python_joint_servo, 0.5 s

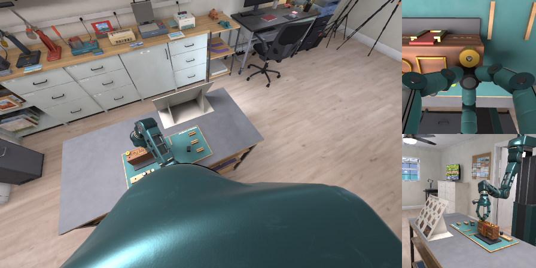R joints -12 18 95 31 -87 132, 496 145 146, 0 1 -100, -42 -91 -1, 17, tips 0 -16 152, 15 9 152, -15 8 152. Torso joints 841. Base. Camera 91 -24 859, 46 -18 -87, -35 -94 0
arm.servo_j([-0.204, 0.322, 1.663, 0.548, -1.525, 2.312])
arm.gripper.move(0.017)
arm.move_thumb(0.000, -0.016, 0.152)
arm.move_index(0.015, 0.009, 0.152)
arm.move_middle(-0.015, 0.008, 0.152)
torso.move(0.841)
base.move(0.000, 0.000, 0.000)

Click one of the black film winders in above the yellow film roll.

arm.servo_j([-0.204, 0.329, 1.641, 0.549, -1.508, 2.302])
arm.gripper.move(0.003)
arm.move_thumb(0.000, 0.004, 0.140)
arm.move_index(-0.009, -0.006, 0.135)
arm.move_middle(0.011, -0.006, 0.134)
